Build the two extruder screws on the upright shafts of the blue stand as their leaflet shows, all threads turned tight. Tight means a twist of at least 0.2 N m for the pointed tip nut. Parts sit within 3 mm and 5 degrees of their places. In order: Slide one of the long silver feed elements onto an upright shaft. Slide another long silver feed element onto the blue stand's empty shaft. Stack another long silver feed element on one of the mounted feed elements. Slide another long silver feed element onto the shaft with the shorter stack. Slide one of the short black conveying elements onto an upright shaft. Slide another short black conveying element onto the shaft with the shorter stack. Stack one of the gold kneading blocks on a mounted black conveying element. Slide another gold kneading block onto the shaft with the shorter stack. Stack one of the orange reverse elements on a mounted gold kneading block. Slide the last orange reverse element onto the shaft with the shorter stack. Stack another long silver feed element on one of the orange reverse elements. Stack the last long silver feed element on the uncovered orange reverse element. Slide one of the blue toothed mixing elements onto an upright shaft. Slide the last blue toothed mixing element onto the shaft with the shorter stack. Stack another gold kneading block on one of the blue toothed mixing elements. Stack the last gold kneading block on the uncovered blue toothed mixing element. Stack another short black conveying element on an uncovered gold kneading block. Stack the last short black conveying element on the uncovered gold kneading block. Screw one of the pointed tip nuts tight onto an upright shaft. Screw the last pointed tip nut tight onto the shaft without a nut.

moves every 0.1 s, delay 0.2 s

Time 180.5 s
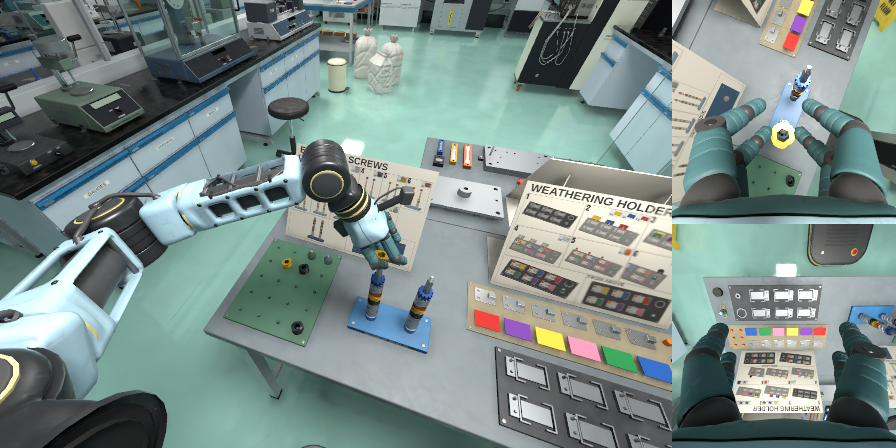C546 R626566271500600500405500532112t519434631i519566631m481566631r481434631e617529197 L526606335553585502505500400036t519526631i519474631m481479633r481519633e424576318 E519546

hold
L500501499500499500500
L501503498
L501503498500499500500
L500504498500499500500
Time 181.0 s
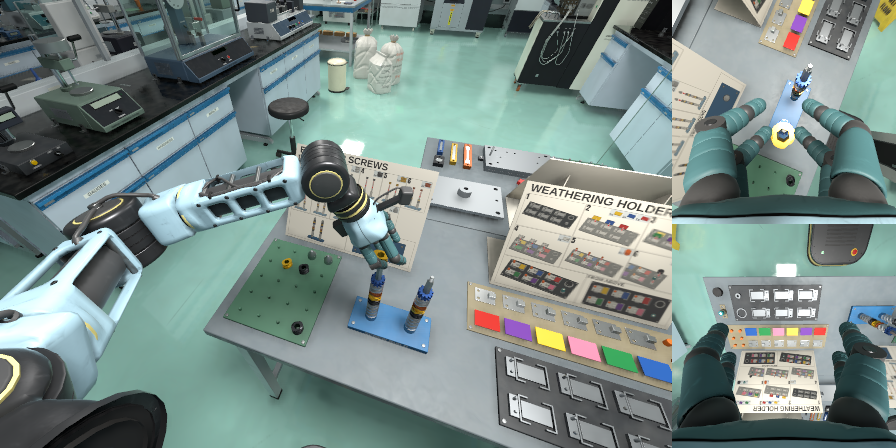C546 R626566271500600500405500532112t519434631i519566631m481566631r481434631e617529197 L526606335553585502505500400036t519526631i519474631m481479633r481519633e423576318 E519546

L499506499e499499500
L499510499
L498512500
L498513499501499500500
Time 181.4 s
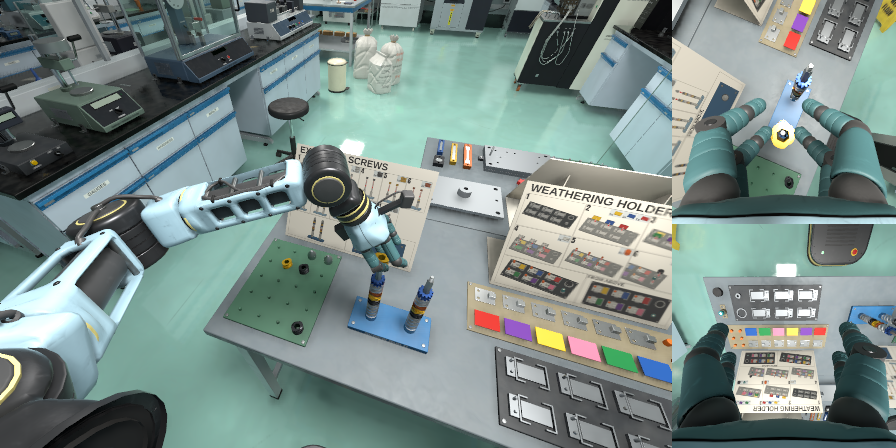C546 R626566271500600500405500532112t519434631i519566631m481566631r481434631e617529197 L526608335553585503506500400036t519526631i519474631m481479633r481519633e424576318 E519546

L498513500501494500500
L499512500500490500500
L499512500500491500500
L498512499
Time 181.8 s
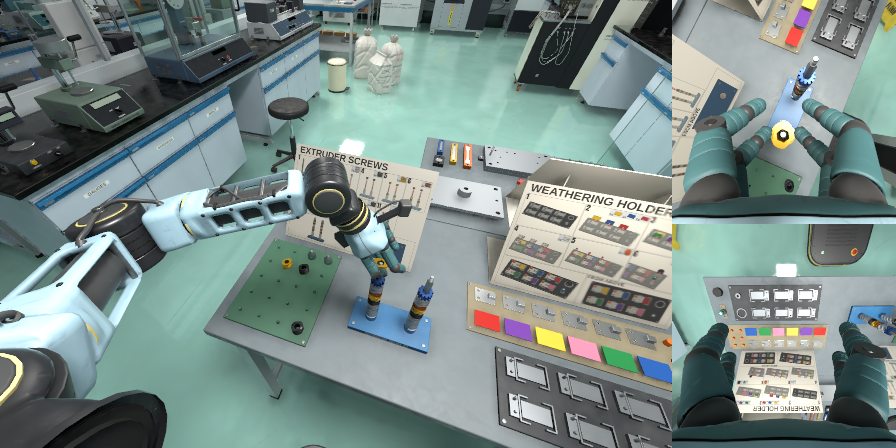C546 R626566271500600500405500532112t519434631i519566631m481566631r481434631e617529197 L526613335553585505509500400036t519526631i519474631m481479633r481519633e423578317 E519546

L498514499
L498515499
L498512499
L498507499
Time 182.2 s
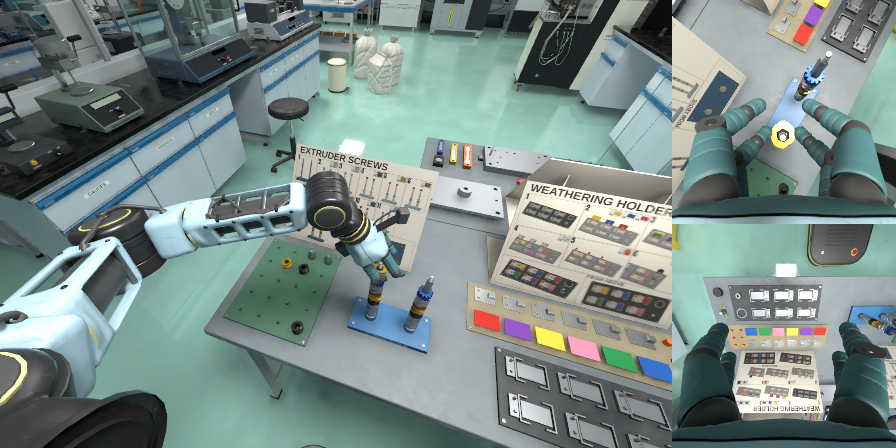C546 R626566272500600500405500532112t519434631i519566631m481566631r481434631e617529198 L526617335552585509516500401036t519526631i519474631m481479633r481519633e423580317 E519546

hold
hold
hold
L498500500m500508498r500491497
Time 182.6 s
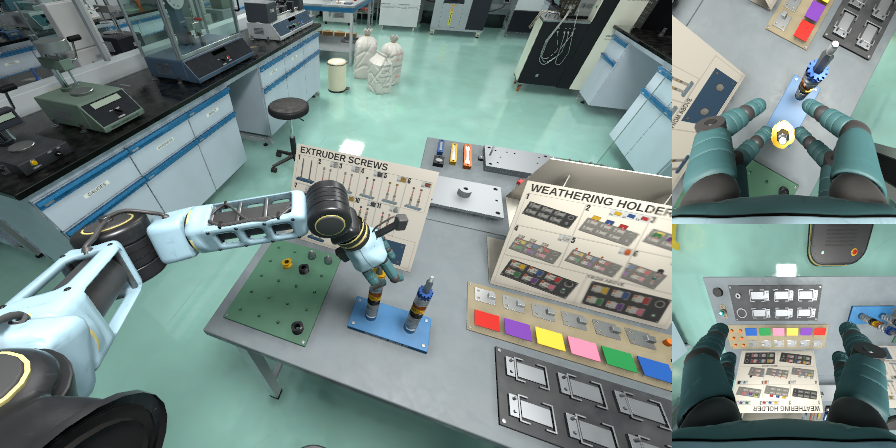C546 R626566272500600500405500532112t519434631i519566631m481566631r481434631e617529197 L526620335552585509516501401036t519526631i519474631m481479633r481519633e422581316 E519546

L498499500m500503499r500497499
Lt500501500i500499500m500499500r500501500
Lt500504500i500496500m500497500r500503500
Lt500506500i500494500m500495500r500505500
Lm500487498r500513498
Lt500501500i500499500m500491498r500510498
